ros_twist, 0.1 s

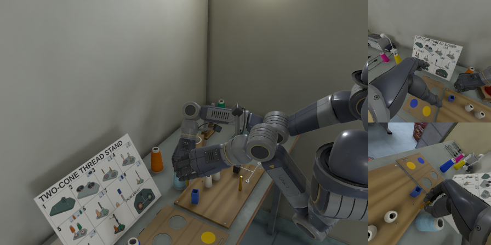R 574 -19 89, 0 0 -100, -26 96 0, 4, tips 14 35 124, 24 53 126, 6 56 125, -10 40 63, -21 39 57. L 452 120 291, 44 -41 -80, -73 -69 -4, 96, tips 15 12 123, 21 -106 124, 4 -106 125, -13 -107 122, -28 -104 102. Base. Camera 100 726 865, 47 -71 -53, -84 -54 -2

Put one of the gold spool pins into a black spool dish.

right_twist: {linear: {x: 0.000, y: 0.000, z: 0.000}, angular: {x: 0.00, y: 0.00, z: 0.00}}
right_gripper: {position: 0.000}
right_thumb: {thumb_x: 0.000, thumb_y: 0.010, thumb_z: -0.009}
right_index: {index_x: 0.000, index_y: 0.000, index_z: 0.000}
right_middle: {middle_x: 0.000, middle_y: 0.000, middle_z: 0.000}
right_ring: {ring_x: 0.000, ring_y: 0.000, ring_z: 0.000}
right_little: {little_x: 0.001, little_y: 0.010, little_z: -0.008}
left_twist: {linear: {x: 0.000, y: 0.000, z: 0.000}, angular: {x: 0.00, y: 0.00, z: 0.00}}
left_gripper: {position: 0.096}
left_thumb: {thumb_x: 0.000, thumb_y: 0.000, thumb_z: 0.000}
left_index: {index_x: 0.000, index_y: 0.000, index_z: 0.000}
left_middle: {middle_x: 0.000, middle_y: 0.000, middle_z: 0.000}
left_ring: {ring_x: 0.000, ring_y: 0.000, ring_z: 0.000}
left_little: {little_x: 0.000, little_y: 0.000, little_z: 0.000}
cmd_vel: {linear: {x: 0.000, y: 0.000}, angular: {z: 0.00}}
